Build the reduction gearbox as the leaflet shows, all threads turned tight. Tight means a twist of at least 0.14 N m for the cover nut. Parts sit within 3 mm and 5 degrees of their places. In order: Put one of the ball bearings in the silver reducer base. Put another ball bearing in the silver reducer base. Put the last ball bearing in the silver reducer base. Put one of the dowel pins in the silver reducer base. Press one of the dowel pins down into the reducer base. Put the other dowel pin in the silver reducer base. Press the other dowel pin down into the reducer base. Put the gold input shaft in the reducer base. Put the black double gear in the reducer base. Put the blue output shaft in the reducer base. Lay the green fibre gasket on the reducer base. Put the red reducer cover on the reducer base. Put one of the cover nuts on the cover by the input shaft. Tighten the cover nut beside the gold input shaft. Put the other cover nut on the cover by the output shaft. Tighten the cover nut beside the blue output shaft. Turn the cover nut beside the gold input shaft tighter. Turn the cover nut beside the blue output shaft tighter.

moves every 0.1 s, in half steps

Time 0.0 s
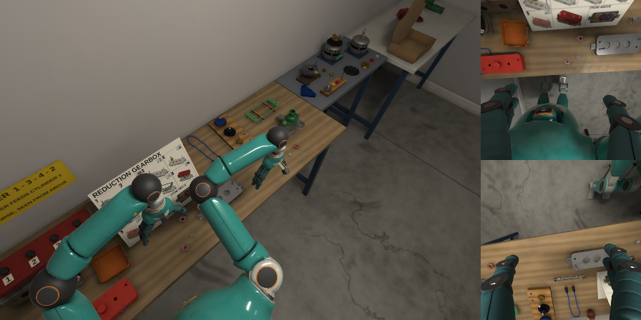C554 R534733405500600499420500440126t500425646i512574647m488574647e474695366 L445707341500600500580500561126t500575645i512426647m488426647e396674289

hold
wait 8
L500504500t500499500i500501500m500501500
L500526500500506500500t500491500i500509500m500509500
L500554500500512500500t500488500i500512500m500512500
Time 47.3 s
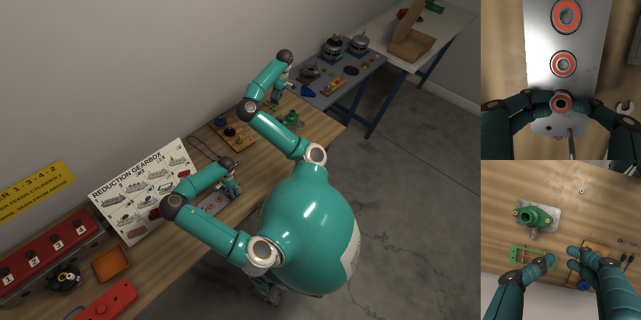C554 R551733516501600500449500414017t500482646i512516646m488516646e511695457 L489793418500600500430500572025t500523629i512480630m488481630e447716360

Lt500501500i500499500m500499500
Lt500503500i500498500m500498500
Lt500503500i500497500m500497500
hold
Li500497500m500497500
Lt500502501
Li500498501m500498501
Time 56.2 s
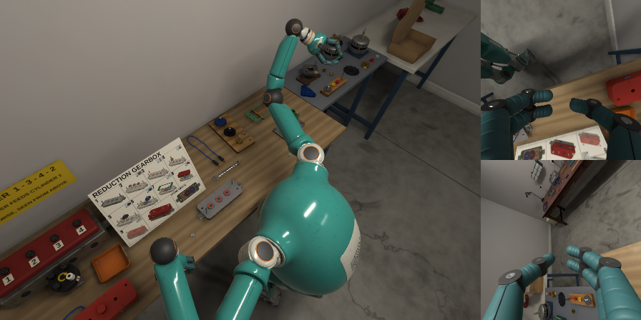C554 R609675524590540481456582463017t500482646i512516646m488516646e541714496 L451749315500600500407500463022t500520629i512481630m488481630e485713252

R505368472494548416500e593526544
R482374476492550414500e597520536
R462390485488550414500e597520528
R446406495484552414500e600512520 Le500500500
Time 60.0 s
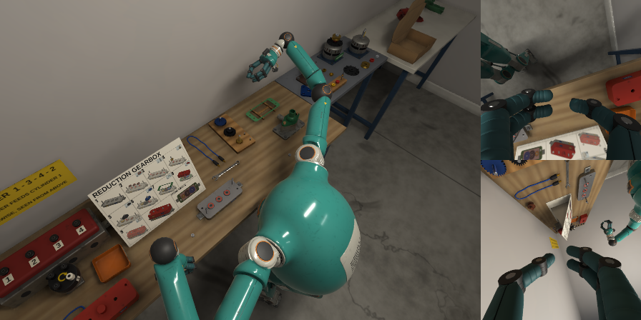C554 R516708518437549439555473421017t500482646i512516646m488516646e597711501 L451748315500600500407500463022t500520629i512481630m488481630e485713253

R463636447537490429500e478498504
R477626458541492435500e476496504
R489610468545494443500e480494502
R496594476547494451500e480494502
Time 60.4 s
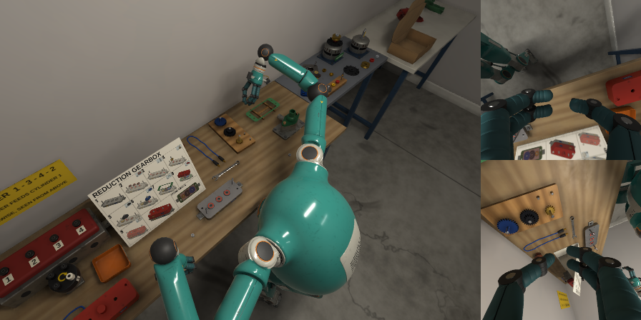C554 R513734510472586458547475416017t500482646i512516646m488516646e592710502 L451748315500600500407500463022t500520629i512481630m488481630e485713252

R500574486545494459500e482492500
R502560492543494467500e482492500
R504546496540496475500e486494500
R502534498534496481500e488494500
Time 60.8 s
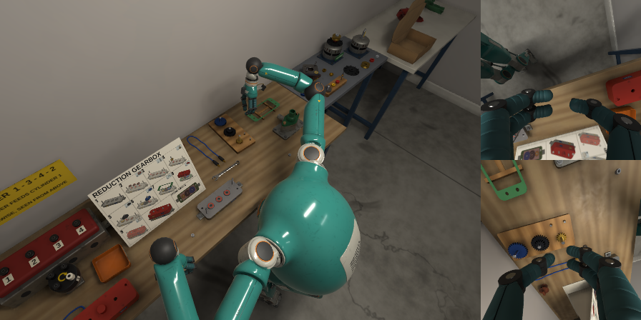C554 R514746509494599486546491412017t500482646i512516646m488516646e588708502 L451748315500600500407500463022t500520629i512481630m488481630e484714253

R502522500528496487500e490494500
R500514500522496492500e492496500
R500510502512498494500e494498500
hold
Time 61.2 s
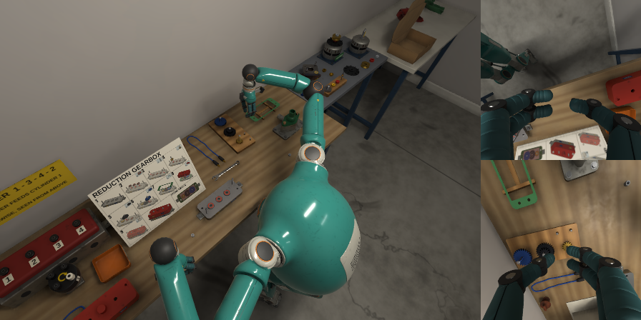C554 R514749509500600500548500412017t500482646i512516646m488516646e587707502 L451748315500600500407500463022t500520629i512481630m488481630e485713252

R500500500502500500500
hold
hold
R496524500498496498500
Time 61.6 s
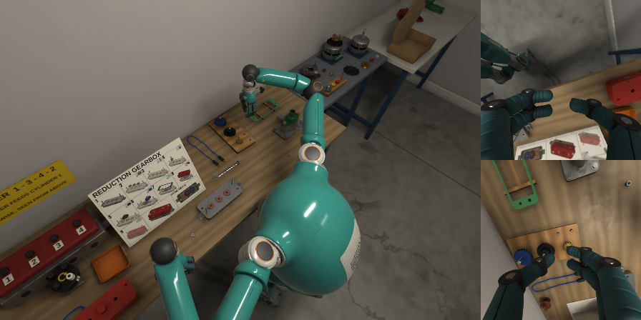C554 R514749509500600500549500413017t500482646i512516646m488516646e587707502 L451748315500600500407500463022t500520629i512481630m488481630e485713252

R490550502496492496500
R486576502496484492500
R484590502496478490500
R486596502494474488500
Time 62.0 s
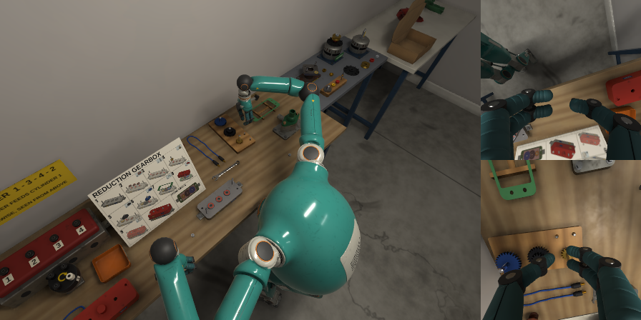C554 R511766510507600497559494420017t500482646i512516646m488516646e583711503 L451748315500600500407500463022t500520629i512481630m488481630e485713252

R490594502496474488500
R494580500498480490500
R498562500498488494500
R500544500
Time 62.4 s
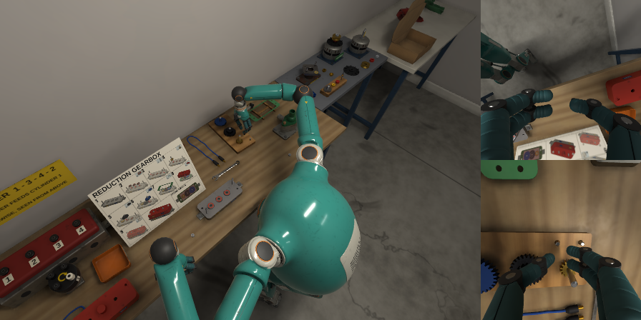C554 R511782510514599496569487428017t500482646i512516646m488516646e577716505 L451748315500600500407500463022t500520629i512481630m488481630e485713252

R500532500
R500516500
R500504500
Re498490498
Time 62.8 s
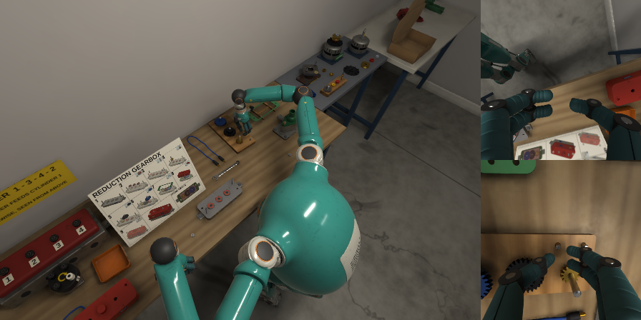C554 R511785510514599496569487428017t500482646i512516646m488516646e577717505 L451748315500600500407500463022t500520629i512481630m488481630e485713252

hold
hold
hold
R504502504
R508504508502500500500
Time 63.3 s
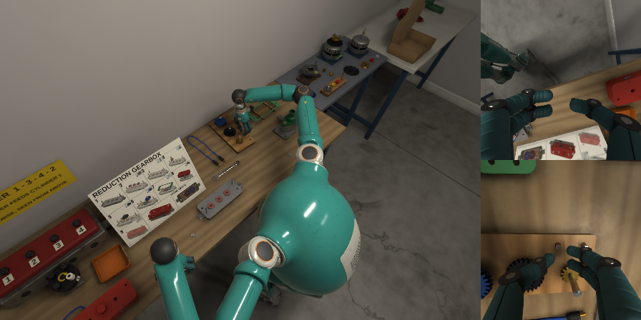C554 R511785510514599496569487428017t500482646i512516646m488516646e577716505 L451748315500600500407500463022t500520629i512481630m488481630e485713252

hold
R502500504
R500500502
hold
R500502500
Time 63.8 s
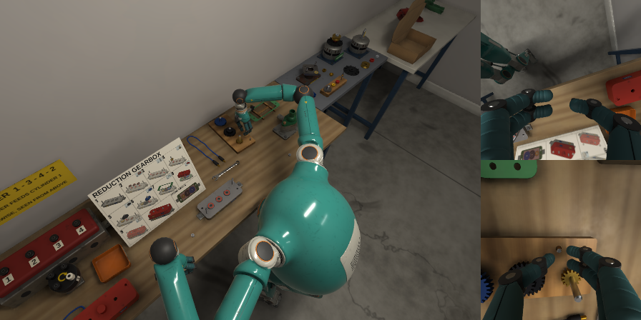C554 R512785511514599497569488428017t500482646i512516646m488516646e577716505 L451748315500600500407500463022t500520629i512481630m488481630e485713252

R500510500
R500520498
R500524498
R500520500
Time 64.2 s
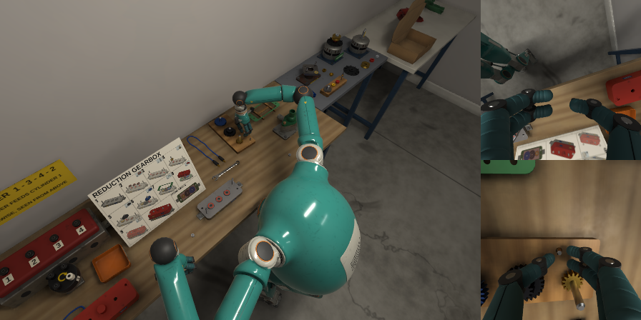C554 R512788511514599497569488428017t500482646i512516646m488516646e577717505 L451748315500600500407500463022t500520629i512481630m488481630e485713252

R500512500
hold
Rt500504500i500496500m500496500
Rt500505500
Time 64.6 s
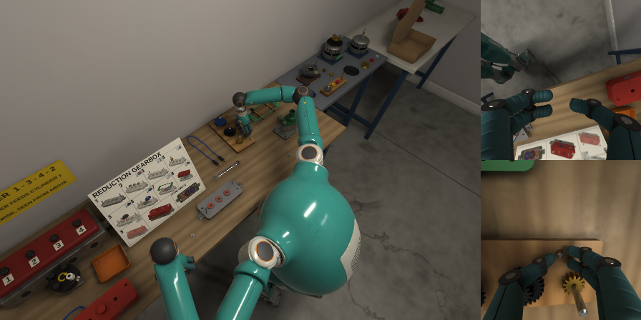C554 R512790511513599497569488428017t500483645i512516646m488516646e577718505 L451748315500600500407500463022t500520629i512481630m488481630e485713252

Rt500505500i500495500m500495500
Rt500505500i500495500m500495500
Rt500505500i500495500m500495500
Rt500505500i500495500m500495500
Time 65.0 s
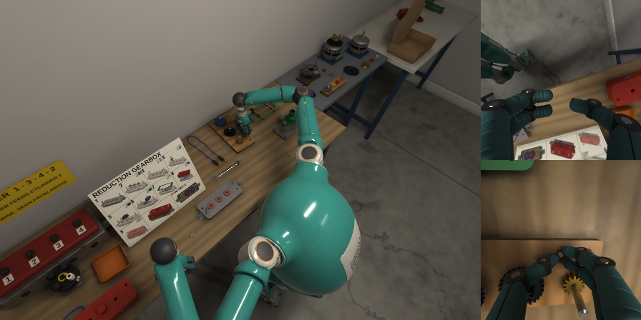C554 R512790511513599497569488428004t500489645i512510647m488510647e577718505 L451748315500600500407500463022t500520629i512481630m488481630e485713252

Rt500500501i500495500m500495500
Rt500501500i500499500m500499500
Rt500504498i500497498m500499499
Rt500507497i500495497m500497498
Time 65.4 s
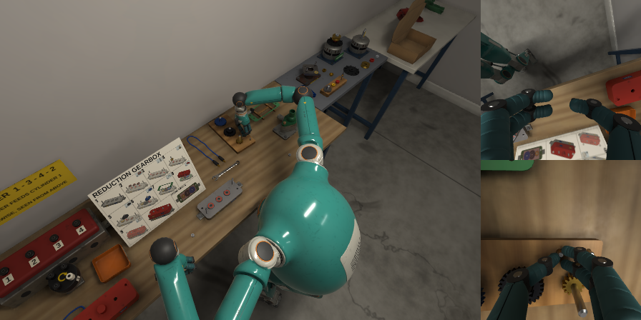C554 R512790511513599497569488428001t500490646i512509647m488507646e577718505 L451748315500600500407500463022t500520629i512481630m488481630e485713252

hold
Ri500494498m500497499
Ri500493498
hold
hold
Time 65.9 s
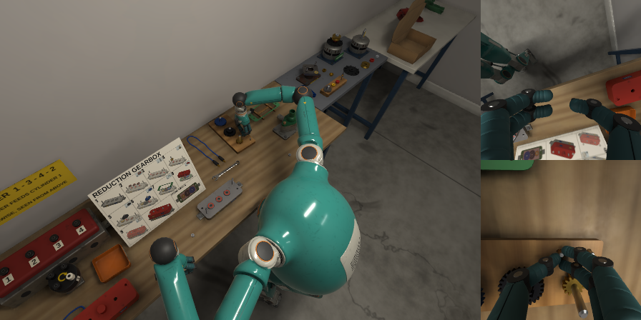C554 R512790511514599497569488428000t500492645i512509647m488504645e577718505 L451748315500600500407500463022t500520629i512481630m488481630e485713252

R502492500
R502484500
R500478500
R500478500
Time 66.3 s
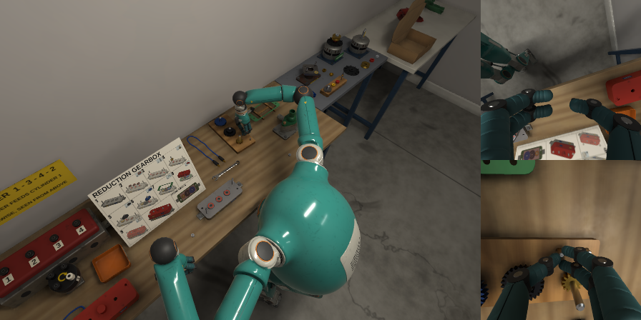C554 R512788511514599497569488428000t500492645i512509647m488503645e577717505 L451748315500600500407500463022t500520629i512481630m488481630e485713252

R500474500
R500474500
R500482500
hold
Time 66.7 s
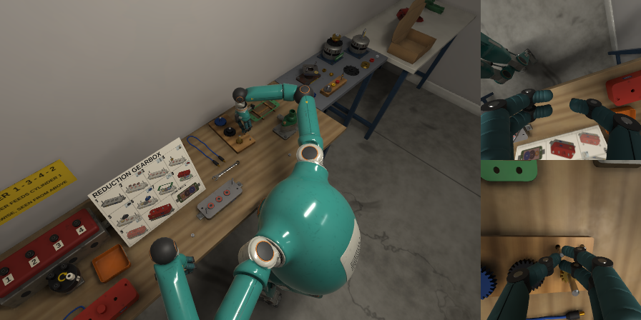C554 R512783511513599497569488428000t500492645i512509647m488503645e578716505 L451748315500600500407500463022t500520629i512481630m488481630e485713252

hold
hold
R500476498498494500500
R500452488500488500500
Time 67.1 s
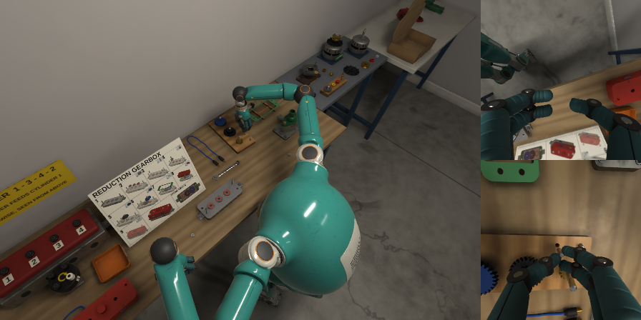C554 R512779511514599496571488430000t500492645i512509647m488503645e578715505 L451748315500600500407500463022t500520629i512481630m488481630e485713252

R501440462500478500500
R503444432500468500500
R504458412500460500500
R504474400500456500500
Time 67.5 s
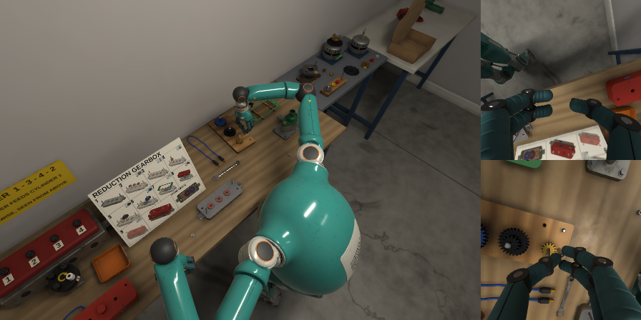C554 R512769496514599500586488450000t500492645i512509647m488503645e579712504 L451748315500600500407500463022t500520629i512481630m488481630e485713252

R502488394500450500500
R500494394498446500500e470490497
R500500394498442498500e460490497
R498502394500440498500e448490495
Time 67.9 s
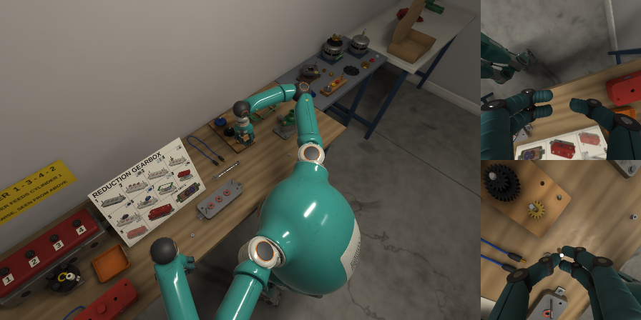C554 R512768473513599506599488488000t500492645i512509647m488503645e573710503 L451748315500600500407500463022t500520629i512481630m488481630e485713252

R498504396500440500500e440496493
R498508396498440500500e434500491
R496510396498442500500e422502486
R494512396498444500500e412498476
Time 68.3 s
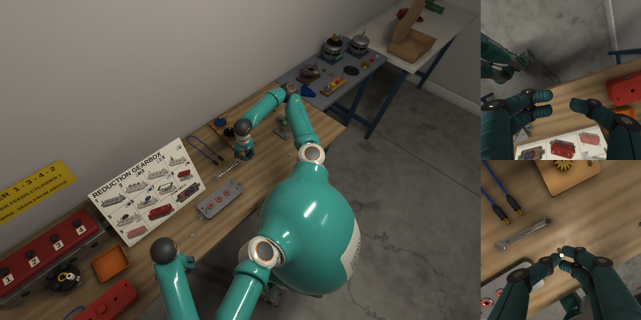C554 R511769454510599510596488526000t500492645i512509647m488503645e558710501 L451748315500600500407500463022t500520629i512481630m488481630e485713252

R490514396498448500500
R488518398498452500500
R482524402498458500500
R476530410500466500500
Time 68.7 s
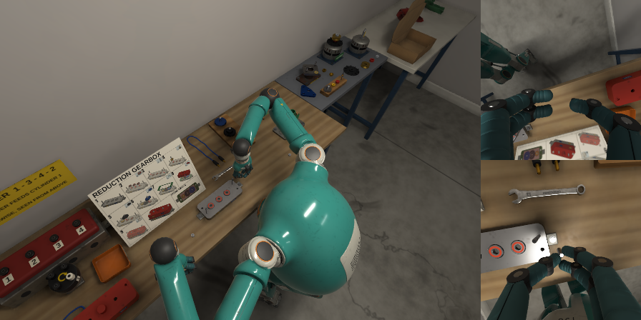C554 R507774430506599513578488561000t500492645i512509647m488503645e536711493 L451748315500600500407500463022t500520629i512481630m488481630e485713253

R473536439500476500500
R473540469498484500500t500505498i500492497
R484538490
R494530498
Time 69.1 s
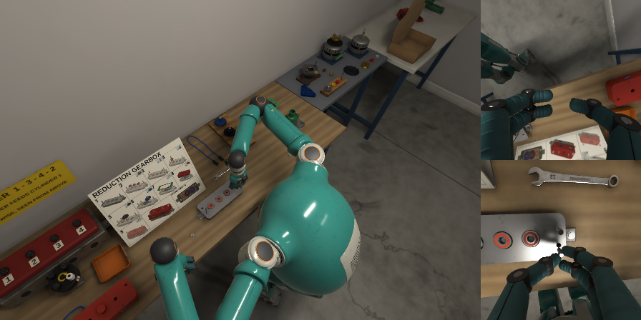C554 R503782423505599513572488569000t500492645i512509647m488503645e525716486 L451748315500600500407500463022t500520629i512481630m488481630e485713252

R498516500
R500506500
hold
hold
R500506502
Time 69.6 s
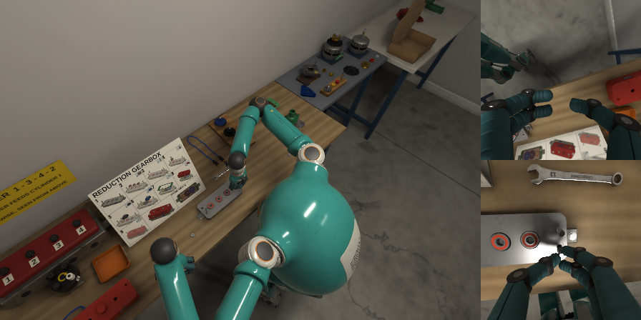C554 R503783423504599513572488569000t500492645i512509647m488503645e525718486 L451748315500600500407500463022t500520629i512481630m488481630e485713252

R500512504
R500512502
R500508502
R500506500
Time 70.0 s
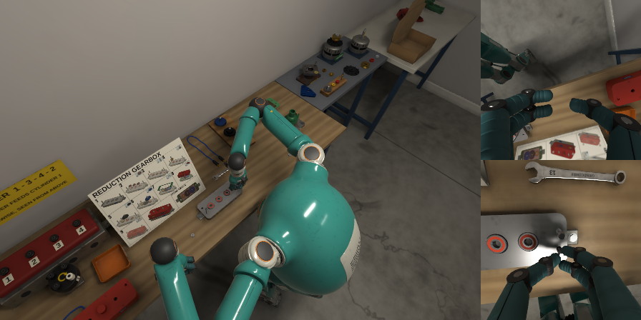C554 R503785424504599512572488569000t500492645i512509647m488503645e525719487 L451748315500600500407500463022t500520629i512481630m488481630e485713252

R500506500
hold
Rt500503499i500494498
Rt500501500i500498499
Rt500499500i500501500m500501500
Rt500498500i500502500m500503500
Rt500496500i500503500m500504500
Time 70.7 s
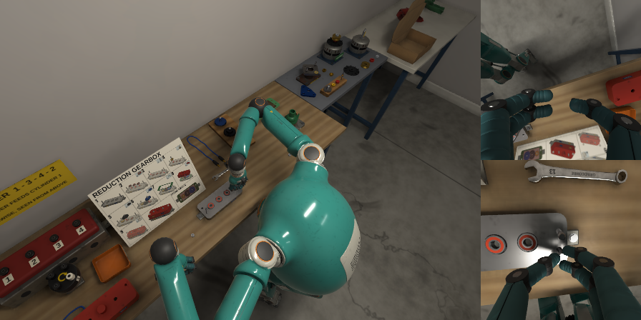C554 R503786424504599512572488569000t500490646i512511647m488504645e525720487 L451748315500600500407500463022t500520629i512481630m488481630e485713252

Rt500495500i500504500m500505500
Rt500493500i500506500m500508501
Rt500495500i500504500m500508502
Ri500502499
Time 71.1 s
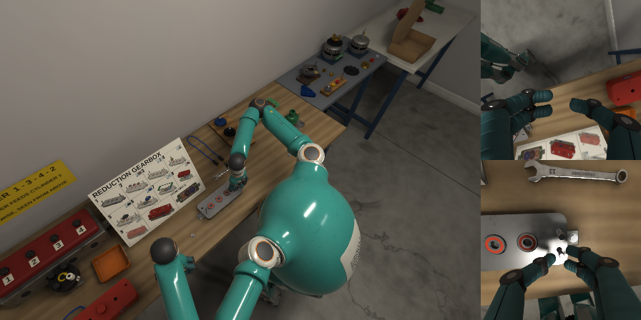C554 R503786424504599512572488569014t500483646i512516647m488513646e525720487 L451748315500600500407500463022t500520629i512481630m488481630e485713252

Rm500504501
hold
hold
hold
R500488502488498510500e530492523
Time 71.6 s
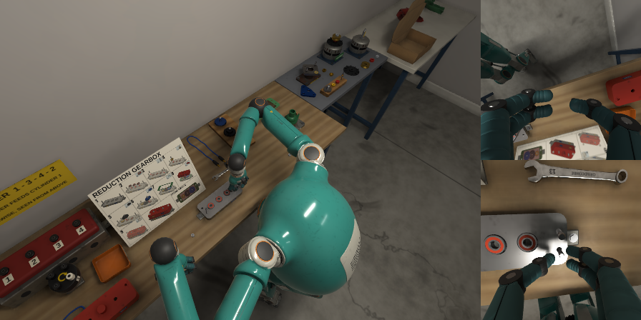C554 R503786424504599512572489569016t500483646i512516646m488516647e525720487 L451748315500600500407500463022t500520629i512481630m488481630e485713252

R502476506474498521500e567490547
R508478514468500525500
R512488518470500523500
R510498516480500516500
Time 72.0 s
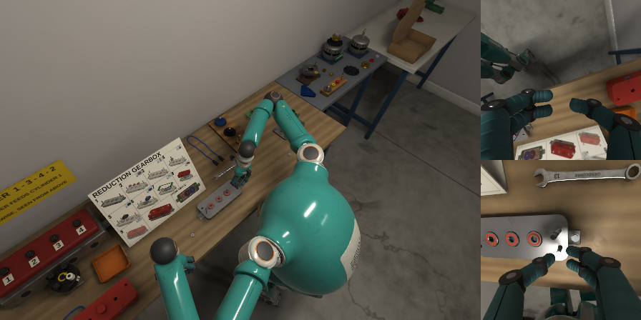C554 R504782426487599491571516569016t500483646i512516646m488516647e542720498 L452748315500600500407500463022t500520629i512481630m488481630e485713252

R506502512488500510500
R502504506492498506500e532524517
R504504500492496504500e516574512
R504504506492498504500e518624512
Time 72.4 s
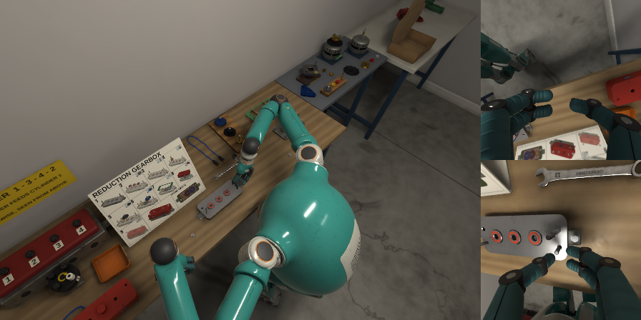C554 R505783426483597484569524569016t500483646i512516646m488516647e550727502 L451748315500600500407500463022t500520629i512481630m488481630e485713252

R502506514492502504500e524622506
R502512510e516578500
R500514502500502502500e504542496
R498516498e500526496
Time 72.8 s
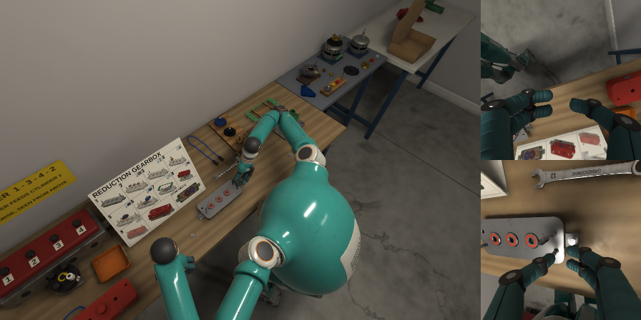C554 R505785428480596482569527567016t500483645i512516646m488516647e553745502 L451748315500600500407500463022t500520629i512481630m488481630e485713252

R500520500
R500524500
R502522500
hold
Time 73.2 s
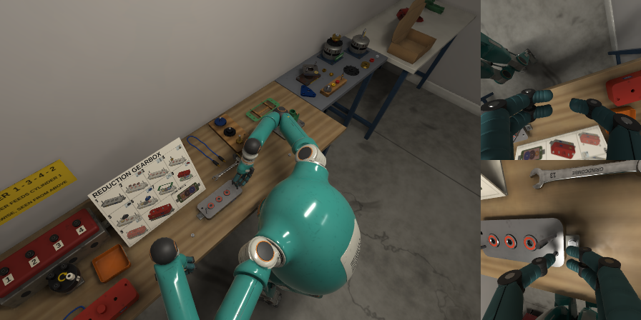C554 R505787428479596481569528567016t500483644i512516646m488516647e554748502 L452748315500600500407500463022t500520629i512481630m488481630e485713252

hold
R504518494502496496500e481584472
R508524494502498496500t500500502e481652446
R508530498500502496500e493628450
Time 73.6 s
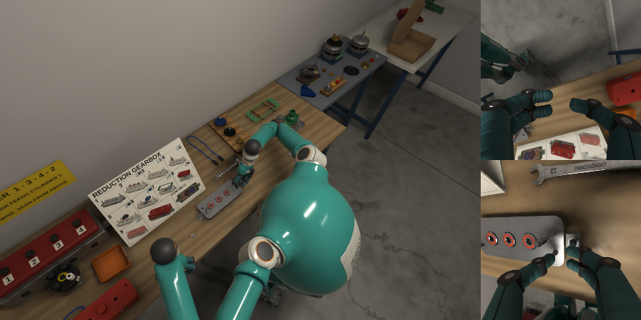C554 R505788427479596481568528567016t500483645i512516646m488516647e552763497 L452749315500600500407500463022t500520629i512481630m488481630e485713252

R506530502t500500502e503564472
R504528502e504526488
Re502512494
Rt500501502
R504528500
R504524500
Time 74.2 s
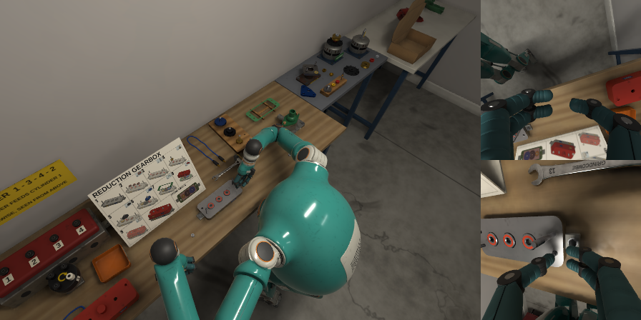C554 R505788427478595480568530566017t500482645i512516646m488516647e553770494 L452748315500600500407500463022t500520629i512481630m488481630e485713252

R502508502e490482504
R500488502i500501500m500501500e482454514
R500468500504498494500e476438516
R504450502504498496500e476440512
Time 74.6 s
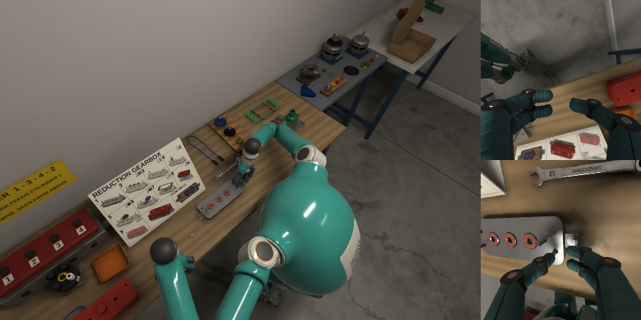C554 R506786428480596481569528567017t500482647i512516646m488516647e550762497 L451748315500600500407500463022t500520629i512481630m488481630e484714253

R520444518506494496500t500500499e490460508
R537446539506490496500t500499499e498516492
R539460565508486494500t500499499e532508509
R534480585512482492500e581456540
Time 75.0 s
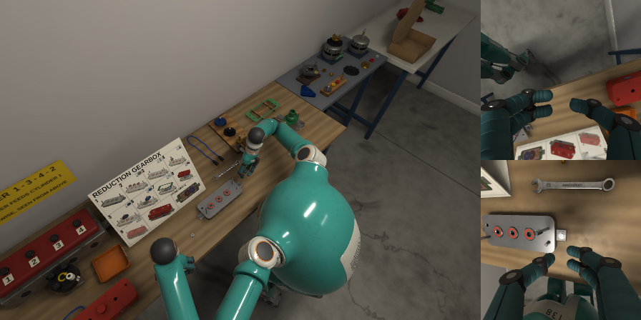C554 R512774436485598484565522573017t500482646i512517646m488517647e551760498 L451749315500600500407500463022t500520629i512481630m488481630e485713252

R526490598516480492500e613414554
R522494600516480494500e617406540
R518498600516478494500e608406524
R514502602516476494500e600406510
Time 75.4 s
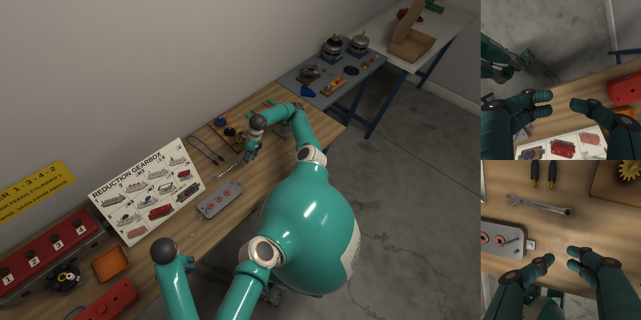C554 R517773457492599493554510583018t500482646i512517646m488517647e575741506 L452748315500600500407500463022t500520629i512481630m488481630e485713252

R512506602518476494500e580430500
R510506602518478496500
R510512600518478498500
R508512600516480498500
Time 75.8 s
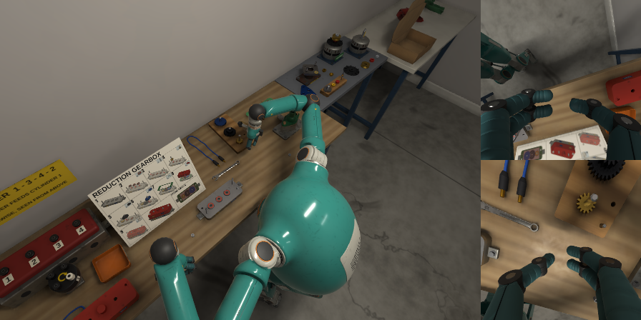C554 R520774479496600504540498592018t500482646i512517646m488517647e590729506 L451748315500600500407500463022t500520629i512481630m488481630e485713252

R506516602514482498500
R506520598514484498500
R503528576510488500500
R501534550506494500500
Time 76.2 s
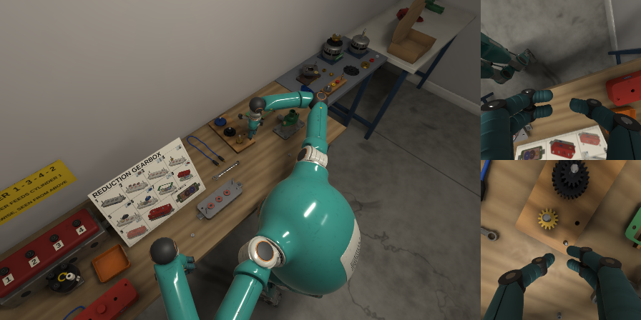C554 R521778498497599512530490595018t500482646i512517646m488517647e597725504 L451748315500600500407500463022t500520629i512481630m488481630e485713252

R501536526504498500500
R500532508
R500520500
hold
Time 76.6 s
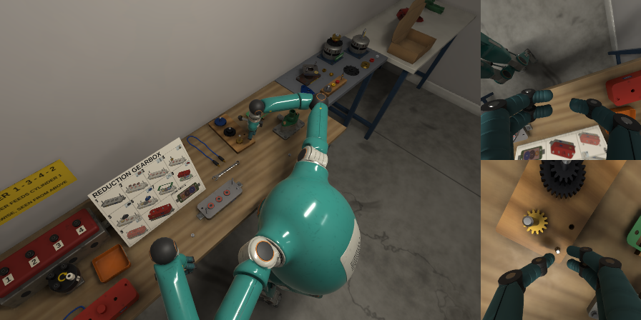C554 R521785503497599513528488595018t500482646i512517646m488517647e597726504 L451748315500600500407500463022t500520629i512481630m488481630e485713252

hold
hold
R502512496
R504522496
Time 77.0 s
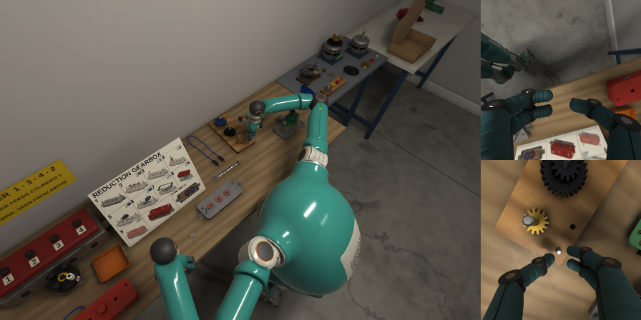C554 R522787502497599514528488595018t500482646i512517646m488517647e597727504 L451748315500600500407500463022t500520629i512481630m488481630e485713252

R504526496
R502520498
R500512500
hold
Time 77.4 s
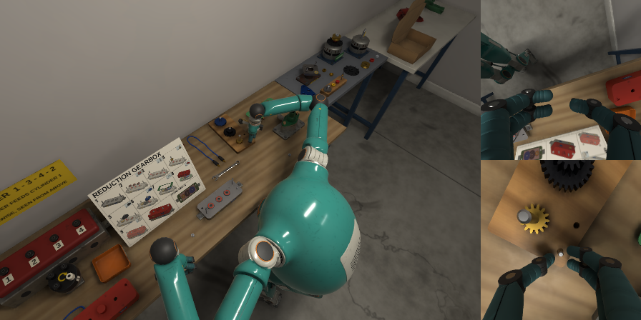C554 R522790502497599514528488595017t500482646i512517646m488517647e598728504 L451748315500600500407500463022t500520629i512481630m488481630e485713252

Rt500504500i500496500m500496500
Rt500505500m500495500
Rt500505500i500495500m500495500
Rt500505500i500495500m500495500
Rt500505500i500495500m500495500
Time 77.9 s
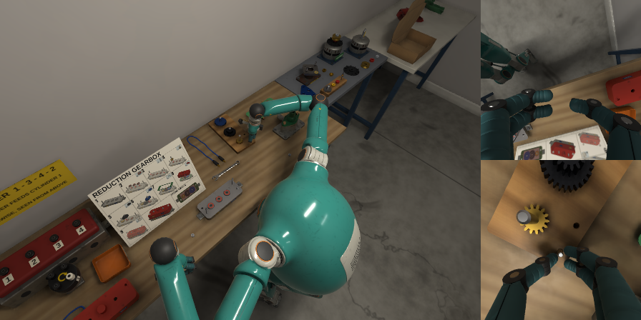C554 R522790502497599514528488595007t500488646i512512647m488511647e598728504 L451748315500600500407500463022t500520629i512481630m488481630e485713252

Rt500505500i500495500m500495500
Rt500505500i500495500m500494500
Rt500502499i500498499m500498499
Rt500505497i500496497m500497498
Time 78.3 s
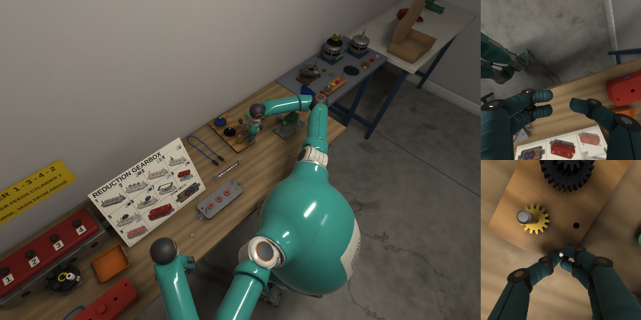C554 R522790502497599514528488595000t500491646i512510647m488506647e598728504 L451748315500600500407500463022t500520629i512481630m488481630e485713252

Rt500506497i500495497
Rt500507497i500493497m500497498
Rt500506498i500493498m500498499
Rt500505498
